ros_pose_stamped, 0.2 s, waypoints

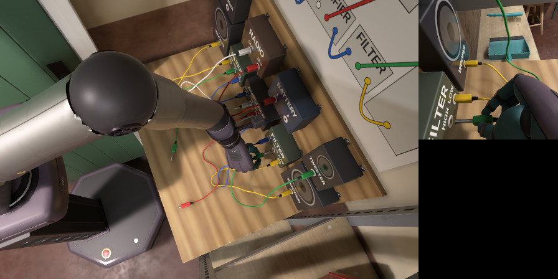R 642 -122 116, 64 1 -77, -27 -93 -23, 2, tips 14 34 124, 16 58 126, 7 45 62, -10 43 56, -22 42 51. Base. Camera 404 -233 892, 15 27 -95, 92 -38 4
pose: {position: {x: 0.6421, y: -0.1220, z: 0.1156}, orientation: {x: -0.925, y: 0.171, z: -0.332, w: 0.064}}
gripper: {position: 0.0021}
thumb: {thumb_x: 0.0135, thumb_y: 0.0343, thumb_z: 0.1243}
index: {index_x: 0.0162, index_y: 0.0577, index_z: 0.1259}
middle: {middle_x: 0.0068, middle_y: 0.0452, middle_z: 0.0623}
ring: {ring_x: -0.0103, ring_y: 0.0430, ring_z: 0.0558}
little: {little_x: -0.0222, little_y: 0.0420, little_z: 0.0506}
base: {forward: 0.0000, left: 0.0000, turn_left: 0.000}

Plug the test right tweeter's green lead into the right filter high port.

pose: {position: {x: 0.6521, y: -0.1226, z: 0.1158}, orientation: {x: -0.924, y: 0.188, z: -0.329, w: 0.058}}
gripper: {position: 0.0000}
thumb: {thumb_x: 0.0146, thumb_y: 0.0448, thumb_z: 0.1212}
index: {index_x: 0.0177, index_y: 0.0464, index_z: 0.1217}
middle: {middle_x: 0.0067, middle_y: 0.0452, middle_z: 0.0623}
ring: {ring_x: -0.0106, ring_y: 0.0425, ring_z: 0.0556}
little: {little_x: -0.0218, little_y: 0.0420, little_z: 0.0505}
